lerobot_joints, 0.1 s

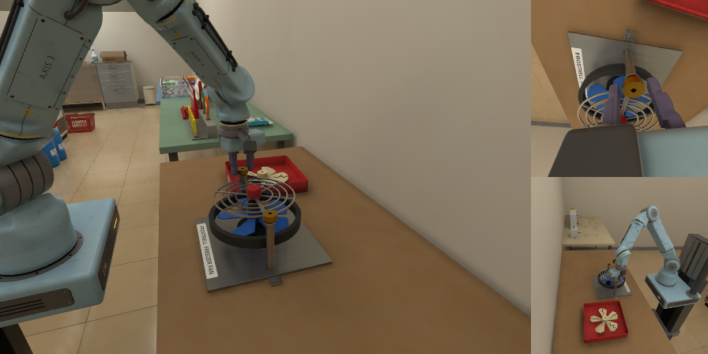R joints 32 35 52 117 -53 55 -83, 494 47 142, 0 0 -100, 94 35 0, 35. Torso joints 522. Base. Camera 356 -621 429, 28 87 -41, 95 -31 -2
{"j1.pos": 32.4, "j2.pos": 35.0, "j3.pos": 52.2, "j4.pos": 116.7, "j5.pos": -52.7, "j6.pos": 54.9, "j7.pos": -82.7, "grip.pos": 49, "t1.pos": 522.4, "forward.pos": 0.0, "left.pos": 0.0, "turn_left.pos": 0.0}

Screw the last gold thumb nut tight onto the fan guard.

{"j1.pos": 36.6, "j2.pos": 38.5, "j3.pos": 58.2, "j4.pos": 116.0, "j5.pos": -59.1, "j6.pos": 59.0, "j7.pos": -105.8, "grip.pos": 49, "t1.pos": 521.5, "forward.pos": 0.0, "left.pos": -0.1, "turn_left.pos": 0.0}
